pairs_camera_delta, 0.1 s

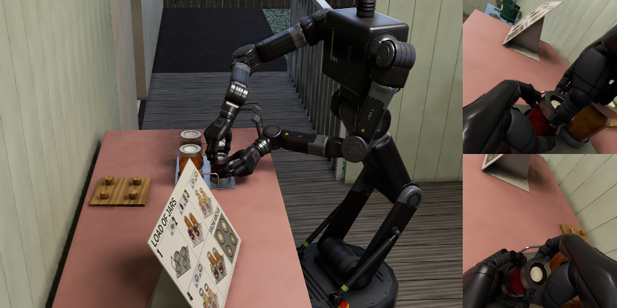R -38 8 2087, 0 90 44, -63 34 -70, 49, tips 14 15 124, 23 78 125, 6 79 126, -10 43 56, -22 42 51. L -29 48 2107, -91 38 14, -5 -44 90, 55, tips 15 -11 124, 24 -82 125, 6 -81 125, -10 -42 57, -22 -42 51. Base. Camera 1026, 1 -90 -44

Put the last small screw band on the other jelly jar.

R: position x=+0 y=+2 z=+1 rotation rx=+0.1 ry=+23.8 rz=+11.7 grip=-15 thumb thumb_x=+5 thumb_y=+34 thumb_z=-8 index index_x=-3 index_y=-16 index_z=-3 middle middle_x=+0 middle_y=-18 middle_z=-5 ring ring_x=+0 ring_y=+0 ring_z=+0 little little_x=+0 little_y=+0 little_z=+0 | L: position x=+0 y=+1 z=+0 rotation rx=+0.1 ry=-0.1 rz=-0.1 grip=-15 thumb thumb_x=+4 thumb_y=-40 thumb_z=-11 index index_x=-2 index_y=+20 index_z=-3 middle middle_x=+0 middle_y=+20 middle_z=-5 ring ring_x=+0 ring_y=-1 ring_z=-1 little little_x=+1 little_y=+1 little_z=+0 | base forward=+0 left=+0 turn_left=+0.0
